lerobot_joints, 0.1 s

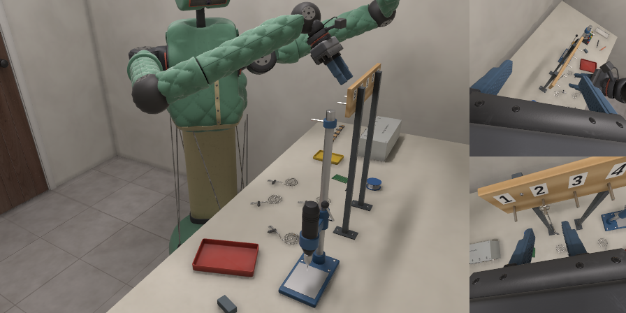R joints 92 -6 -68 93 -115 83 43, 645 425 439, 38 51 -77, 80 -59 0, 45. L joints 20 106 20 106 -70 75 10, 597 589 680, 72 -17 -67, -23 -97 0, 110. Torso joints 633. Camera 1718 33 754, -89 5 -46, 7 100 -4
{"right_j1.pos": 92.1, "right_j2.pos": -6.1, "right_j3.pos": -67.6, "right_j4.pos": 93.2, "right_j5.pos": -114.8, "right_j6.pos": 83.3, "right_j7.pos": 42.8, "right_grip.pos": 41, "left_j1.pos": 19.6, "left_j2.pos": 105.7, "left_j3.pos": 20.5, "left_j4.pos": 106.1, "left_j5.pos": -69.7, "left_j6.pos": 75.2, "left_j7.pos": 10.0, "left_grip.pos": 100, "t1.pos": 633.2}

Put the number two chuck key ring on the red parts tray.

{"right_j1.pos": 91.9, "right_j2.pos": -7.0, "right_j3.pos": -68.2, "right_j4.pos": 91.3, "right_j5.pos": -115.2, "right_j6.pos": 82.4, "right_j7.pos": 42.0, "right_grip.pos": 41, "left_j1.pos": 19.7, "left_j2.pos": 105.7, "left_j3.pos": 20.4, "left_j4.pos": 106.1, "left_j5.pos": -69.7, "left_j6.pos": 75.2, "left_j7.pos": 10.0, "left_grip.pos": 100, "t1.pos": 633.2}
